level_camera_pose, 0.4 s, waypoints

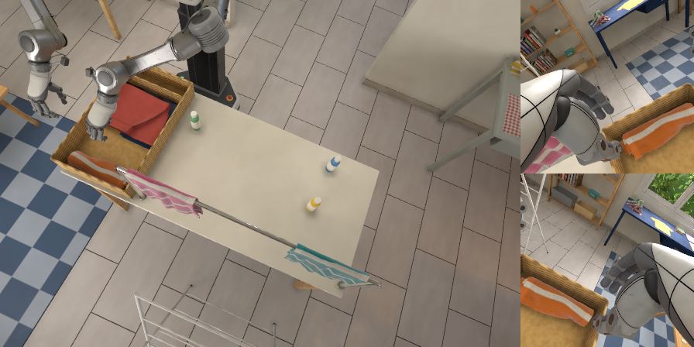R -640 1062 623, 13 99 -6, -39 0 -92, 43, tips 14 21 134, 25 81 135, 7 80 135, -11 81 131. L -473 1064 550, -13 99 5, 39 1 92, 43, tips 14 -22 134, 25 -80 135, 7 -81 135, -11 -81 131. Base. Camera 2218, 10 93 34, 99 -10 0
R340766406513599494461500408043t500500500i500500500m500500500r500500500 L382766387487599505539501592043t500500500i500500500m500500500r500500500 B500500500

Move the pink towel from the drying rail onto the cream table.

R339767407517598490457498410043i500499500m499500500r500497500 L383766388480598505536502593042t500501500m499501500r500503500
